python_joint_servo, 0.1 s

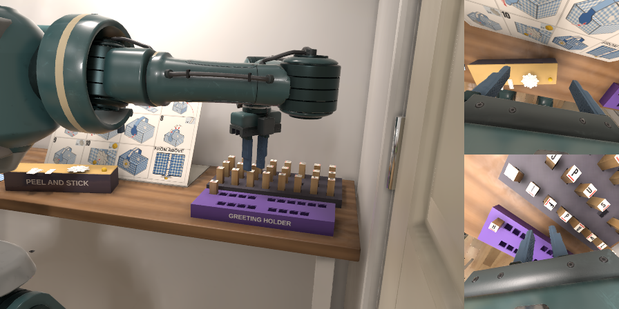R joints 75 88 -75 116 90 -90 -22, 356 -416 89, 0 0 -100, 76 -65 0, 28. L joints 99 12 -89 105 -80 90 -87, 356 -26 148, -1 0 -100, 0 -100 0, 110. Torso joints 344. Base. Camera -530 -570 353, 94 22 -26, 23 -97 3
right.servo_j([1.304, 1.534, -1.305, 2.018, 1.565, -1.572, -0.380])
right.gripper.move(0.028)
left.servo_j([1.734, 0.213, -1.550, 1.831, -1.393, 1.579, -1.521])
left.gripper.move(0.110)
torso.move(0.344)
base.move(0.000, 0.000, 0.000)

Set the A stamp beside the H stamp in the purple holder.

right.servo_j([1.289, 1.493, -1.285, 1.842, 1.550, -1.573, -0.961])
